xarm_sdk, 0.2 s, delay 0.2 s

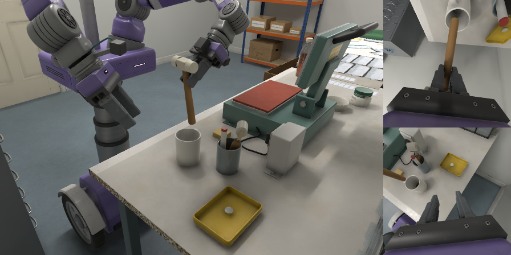R 590 -272 247, 43 37 -82, 66 -75 1, 42. L 557 -48 264, -11 -73 -67, 99 -16 1, 19. Camera 1049 -575 534, -58 64 -50, 74 68 1
right.set_servo_cartesian([590.2, -271.8, 246.6, 179.1, -34.6, 42.2])
right.set_gripper_position(376)
left.set_servo_cartesian([556.8, -48.4, 264.3, 179.1, 47.9, 80.3])
left.set_gripper_position(171)

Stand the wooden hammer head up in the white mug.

right.set_servo_cartesian([590.0, -271.8, 246.7, 179.1, -34.6, 42.2])
left.set_servo_cartesian([564.7, -51.9, 264.3, 179.8, 56.1, 81.1])
left.set_gripper_position(2)
